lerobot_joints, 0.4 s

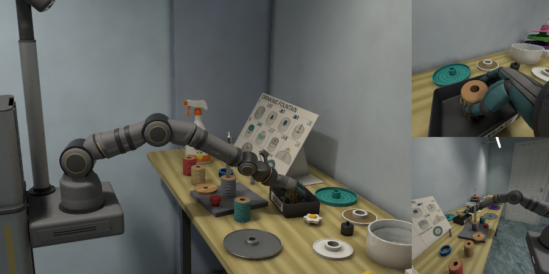R joints 16 63 4 56 21 5 32, 756 -128 59, 56 43 -71, 61 -79 0, 48, tips 12 6 105, 18 67 105, 3 67 105. Torso joints 512. Base. Camera -49 -1522 722, 31 91 -28, 94 -33 0
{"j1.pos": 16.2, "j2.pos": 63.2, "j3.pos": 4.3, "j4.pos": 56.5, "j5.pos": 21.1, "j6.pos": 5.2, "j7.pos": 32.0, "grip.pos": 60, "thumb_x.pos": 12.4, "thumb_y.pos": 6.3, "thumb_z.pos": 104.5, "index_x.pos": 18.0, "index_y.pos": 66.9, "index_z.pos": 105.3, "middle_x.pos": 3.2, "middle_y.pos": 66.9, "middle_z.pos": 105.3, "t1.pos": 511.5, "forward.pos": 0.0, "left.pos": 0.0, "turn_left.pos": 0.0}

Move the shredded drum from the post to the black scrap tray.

{"j1.pos": 17.0, "j2.pos": 59.8, "j3.pos": 4.4, "j4.pos": 58.8, "j5.pos": 21.1, "j6.pos": 6.3, "j7.pos": 31.9, "grip.pos": 69, "thumb_x.pos": 12.3, "thumb_y.pos": 2.3, "thumb_z.pos": 104.5, "index_x.pos": 18.0, "index_y.pos": 71.3, "index_z.pos": 105.3, "middle_x.pos": 3.2, "middle_y.pos": 71.2, "middle_z.pos": 105.4, "t1.pos": 511.5, "forward.pos": 0.1, "left.pos": 0.0, "turn_left.pos": 0.0}
